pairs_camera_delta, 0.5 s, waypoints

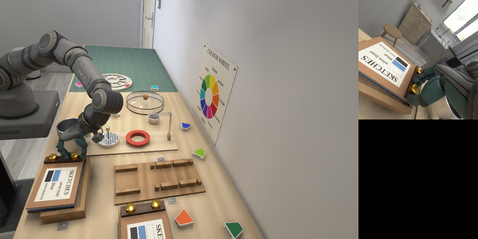R -317 107 638, -12 83 54, -99 -8 -10, 30, tips 12 18 104, 20 60 105, 6 61 105. Base. Camera 1350, 13 -83 -54

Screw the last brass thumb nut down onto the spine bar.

position x=-2 y=-2 z=+1 rotation rx=+5.9 ry=-38.3 rz=-24.2 grip=-11 thumb thumb_x=+1 thumb_y=+5 thumb_z=+0 index index_x=+0 index_y=-4 index_z=+0 middle middle_x=+0 middle_y=-7 middle_z=+0 | base forward=+0 left=+0 turn_left=+0.0
